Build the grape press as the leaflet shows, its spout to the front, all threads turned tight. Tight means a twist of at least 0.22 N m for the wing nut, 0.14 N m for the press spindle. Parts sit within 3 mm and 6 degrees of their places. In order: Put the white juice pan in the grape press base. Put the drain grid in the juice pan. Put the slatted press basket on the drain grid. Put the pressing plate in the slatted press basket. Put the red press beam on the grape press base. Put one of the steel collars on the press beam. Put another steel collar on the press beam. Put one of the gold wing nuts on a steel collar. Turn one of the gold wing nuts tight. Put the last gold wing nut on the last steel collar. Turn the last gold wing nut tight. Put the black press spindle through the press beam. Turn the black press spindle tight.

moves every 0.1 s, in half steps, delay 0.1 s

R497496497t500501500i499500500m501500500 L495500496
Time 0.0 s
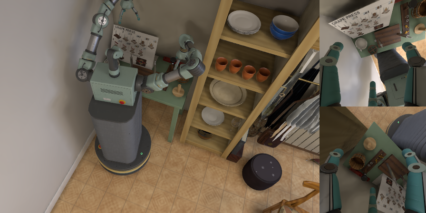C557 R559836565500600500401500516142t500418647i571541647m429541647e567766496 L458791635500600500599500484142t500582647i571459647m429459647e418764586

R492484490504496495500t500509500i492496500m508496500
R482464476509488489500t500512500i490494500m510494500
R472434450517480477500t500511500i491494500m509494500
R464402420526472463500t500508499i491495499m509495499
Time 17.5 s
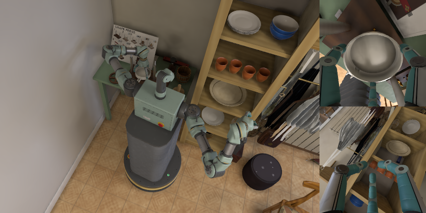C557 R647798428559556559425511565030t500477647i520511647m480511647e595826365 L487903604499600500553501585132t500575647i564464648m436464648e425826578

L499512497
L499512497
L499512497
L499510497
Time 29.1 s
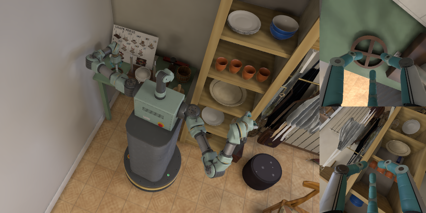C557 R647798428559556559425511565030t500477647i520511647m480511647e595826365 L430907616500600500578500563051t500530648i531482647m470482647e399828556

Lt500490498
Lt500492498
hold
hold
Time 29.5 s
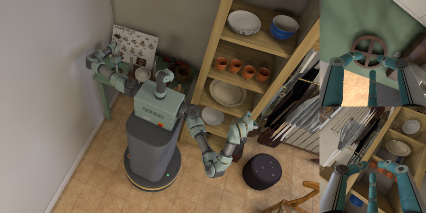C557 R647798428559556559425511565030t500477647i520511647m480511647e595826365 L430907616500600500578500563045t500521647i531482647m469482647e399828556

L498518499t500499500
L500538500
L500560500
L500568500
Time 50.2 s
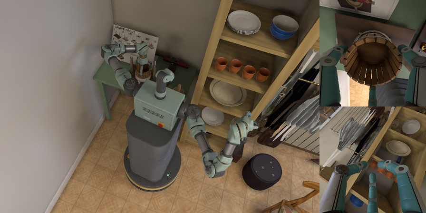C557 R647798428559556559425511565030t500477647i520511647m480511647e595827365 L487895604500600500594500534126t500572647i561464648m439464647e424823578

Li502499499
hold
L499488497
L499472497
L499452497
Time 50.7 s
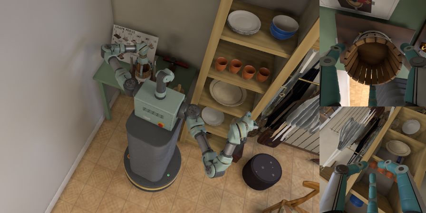C557 R647798428559556559425511565030t500477647i520511647m480511647e595826365 L487895604500600500594500534140t500578647i567461647m432461647e424823578

L500438500
L499442497
L500458500
hold
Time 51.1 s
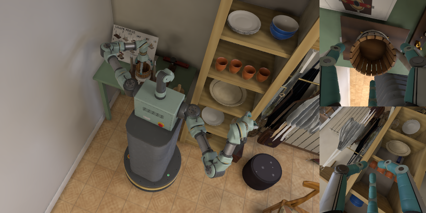C557 R647798428559556559425511565030t500477647i520511647m480511647e595826365 L487886604500600500594500534140t500578647i567461647m432461647e423820577

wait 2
L499498497
hold
L499484497t500492500i493504500m506504500
L499460497t500488500i490506500m509506500
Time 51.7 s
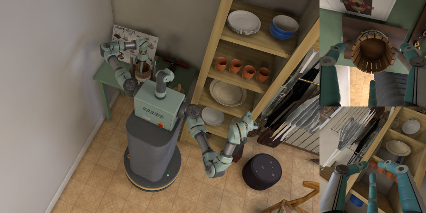C557 R647798428559556559425511565030t500477647i520511647m480511647e595826365 L487885604500600500594500534140t500578647i567461647m432461647e423818577

L506422496i490506500m509505500
L516384490t500493499i490506499m508505499
L538358480t500495500i490506500m509505500
L563348467t500496500i490506500m509505499
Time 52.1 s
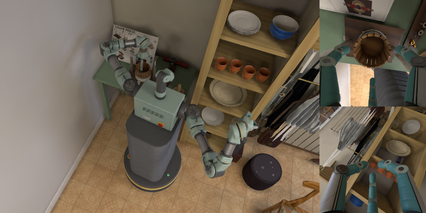C557 R647798428559556559425511565030t500477647i520511647m480511647e595826365 L488878604500600500594500534118t500567647i557467647m442466647e423815577

L594362453t500494500i489507500m510506500
L622392439t500493500i490506500m510506500
L643428427t500492500i490506500m510506500
L657464422t500492500i489506500m510506500
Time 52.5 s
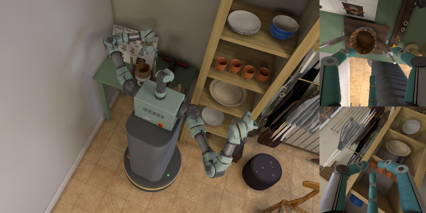C557 R647798428559556559425511565030t500477647i520511647m480511647e595826365 L498856599500600500594500534096t500560647i545474646m452472647e433803580

L663492418500498500500t500492500i490506500m510506500
L665516417t500491500i490506500m510506500
L663536418t500490500i496502500m511506500
L658552418t500488500i496502500m505503500
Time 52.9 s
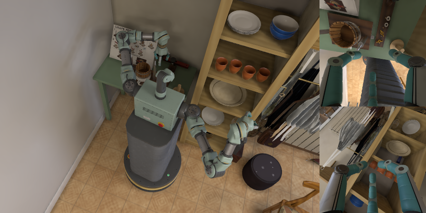C557 R647798428559556559425511565030t500477647i520511647m480511647e595826365 L525851586499600501594501534069t500549647i532481647m465480647e456799586

L651572424t500488500i496502500m505503500
L641590428i499501500m501501500
L623610438t500497499i494504499m508504498
L598628448t500497500i499501500m501501500
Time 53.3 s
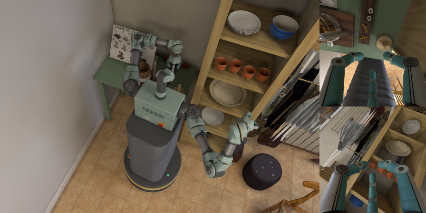C557 R647798428559556559425511565030t500477647i520511647m480511647e595826365 L550861574499600501594501535051t500536647i528484647m472484647e481805588

L569630464t500496499i496502499m504502499
L541618477t500490498i491505497m508505497
L519592487t500499500i499500500m501500500
L507564494t500500501i503498501m497498501
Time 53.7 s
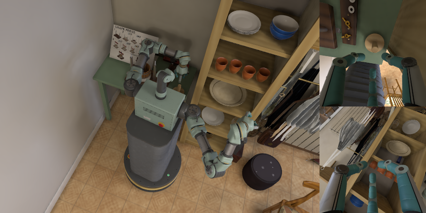C557 R647798428559556559425511565030t500477647i520511647m480511647e595826365 L563878568499600500594501535044t500532646i525485646m475486646e496818587

L500542496
L498524499
L498514499
L498506499500498500500
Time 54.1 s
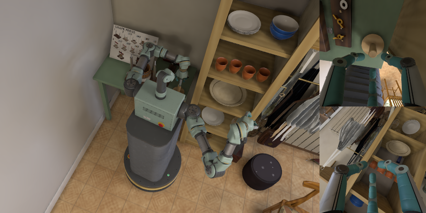C557 R647798428559556559425511565030t500477647i520511647m480511647e595826365 L565889567500600500594500535044t500531647i526485646m475485646e498824587

hold
hold
hold
hold
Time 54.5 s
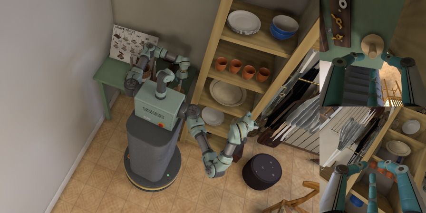C557 R647798428559556559425511565030t500477647i520511647m480511647e595826365 L565890567500600500594500535046t500531647i527484646m474485646e498825587

hold
L496496500
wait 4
L496516500
L496536500
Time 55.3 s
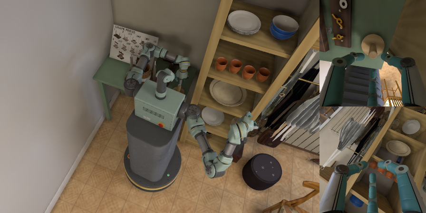C557 R647798428559556559425511565030t500477647i520511647m480511647e595826365 L564890567500600500593500536046t500531647i527484646m474485646e498824587

L496558500
L497566501
L498558499
L498546499
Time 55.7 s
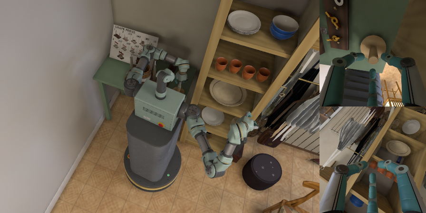C557 R647798428559556559425511565030t500477647i520511647m480511647e595826365 L564899567499600500593501536046t500531647i527484646m474485646e498829587

L498526499
hold
hold
hold
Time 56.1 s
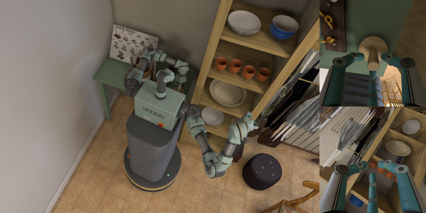C557 R647798428559556559425511565030t500477647i520511647m480511647e595826365 L564904567499600500593500536046t500531647i527484646m474485647e498833587

hold
Lt500491500i493504500m507504500
Lt500487500i490506500m510506500
Lt500487500i490506500m510506500
Lt500494500i491505500
Lt500501500i496503500m501500500
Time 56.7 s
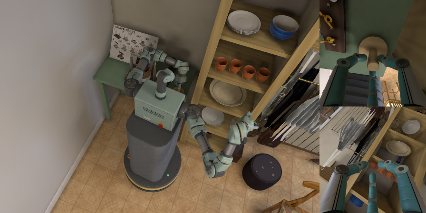C557 R647798428559556559425511565030t500477647i520511647m480511647e595826365 L564904567500600500593500536027t500520647i519489647m481489647e498833587

Lt500495498i496502498m505503498
Lt500490495i491505494m511507494
Lt500487495i489506494m513508493
L498490499t500489495i489506494
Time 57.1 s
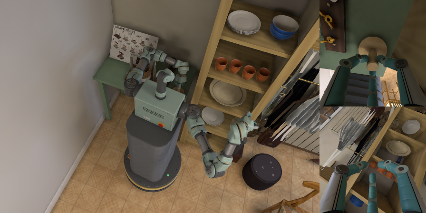C557 R647798428559556559425511565030t500477647i520511647m480511647e595826365 L564904567499600500593500536024t500519647i517490647m482490647e498833587

L496476498t500490496
L489452495
L476422489
L455400477
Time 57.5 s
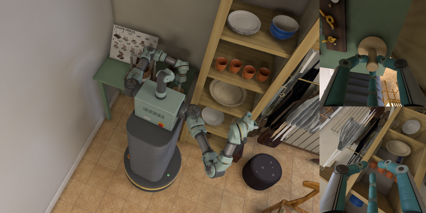C557 R647798428559556559425511565030t500477647i520511647m480511647e595826365 L564902567500600500593500536023t500518647i517490646m482490647e497832587

L428388465500498500500t500489495i488507494m514509493
L400392454498496499500t500488495i486508493m515510492
L377402452500494500500t500486494i484509492m517510491
L361416458500494500500
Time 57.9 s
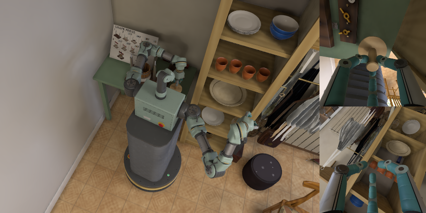C557 R647798428559556559425511565030t500477647i520511647m480511647e595826365 L558888564500600501593500536023t500518647i517490646m483490647e490821589

L352428468499494502500
L345438484499492502500t500487494m517511491
L343446503499492502500
L344454528499492502500
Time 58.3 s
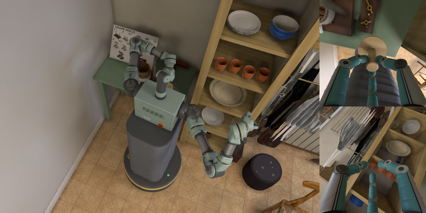C557 R647798428559556559425511565030t500477647i520511647m480511647e595826365 L534874558500600501592499539022t500518647i517490646m483489647e472814590

L351460553499492502500
L361466577499492502500
L374470598
L390472617500494500500
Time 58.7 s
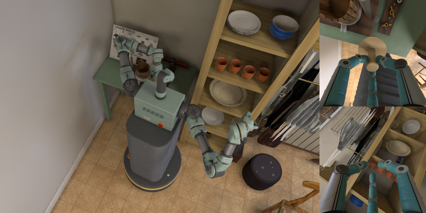C557 R647798428559556559424511565030t500477647i520511647m480511647e595827365 L511868564500600500590500543022t500518647i517490646m483490647e444811586

L403474630499494502500
L419478639500492500500
L432482640
L445488629502494501500
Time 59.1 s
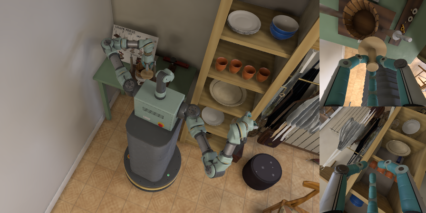C557 R647798428559556559425511565030t500477647i520511647m480511647e595826365 L495864583500600499588500547022t500518647i517490646m483490647e426810577

L458494606
L472502575
L485510542
L494514519
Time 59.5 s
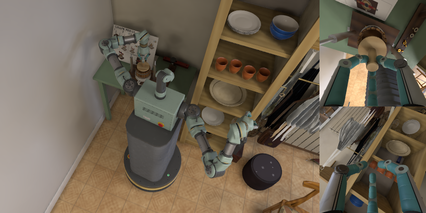C557 R647798428559556559424511565030t500477647i520511647m480511647e595826365 L488863601500600499587501549022t500518647i517490646m483490647e423810576

L498514505
L500510500
hold
hold
